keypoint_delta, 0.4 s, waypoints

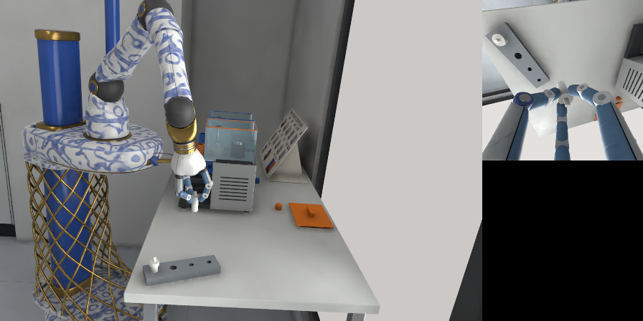R -94 438 951, 15 97 20, 57 -25 78, 18, tips 0 -12 145, 17 8 147, -18 9 147. Base. Camera 1349, 3 32 95, 100 -9 0

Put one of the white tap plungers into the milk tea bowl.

R539404640519496499514504461t500510495i480492490m520492490 B500500500
